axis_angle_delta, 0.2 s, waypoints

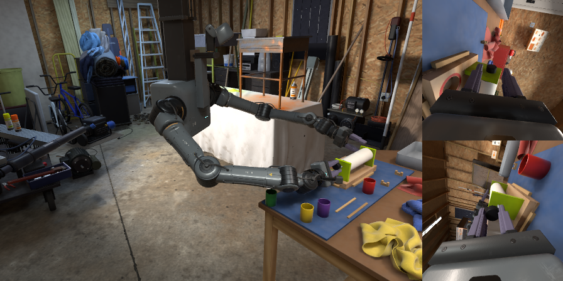R 736 -69 110, 47 88 0, 37 -20 -91, 28. L 838 210 106, 85 -46 -26, 23 -12 97, 44. Base. Camera 714 -1171 613, -41 84 -35, 90 42 -4

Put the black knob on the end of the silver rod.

right position: -0.1 0.0 -1.5; rotation: -0.16 -0.38 -0.91 0.1; gripper: 0.0
left position: 0.0 0.0 0.0
base: 0.0 0.0 0.0
